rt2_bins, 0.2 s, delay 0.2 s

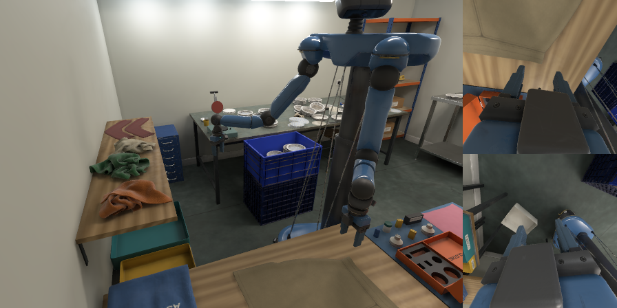R 521 -516 957, 0 0 -100, -95 -31 0, 62. L 475 432 947, 0 0 -100, -23 -97 0, 61. Base. Camera 1259 817 1676, -48 -76 -44, -84 54 -2

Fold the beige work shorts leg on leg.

0 128 128 128 128 128 128 88 138 113 128 129 128 120 90 131 128 136
